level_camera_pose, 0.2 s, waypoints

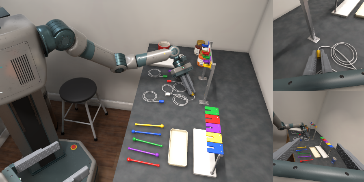R -176 538 334, 68 14 72, 73 -19 -66, 128. L 331 919 1019, 41 64 -65, -85 0 -53, 14. Camera 941, 0 67 74, 100 0 0
R456634333568514572573481434128 L583730505541564435415500447014

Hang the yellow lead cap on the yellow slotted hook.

L582724505543564436413508451000
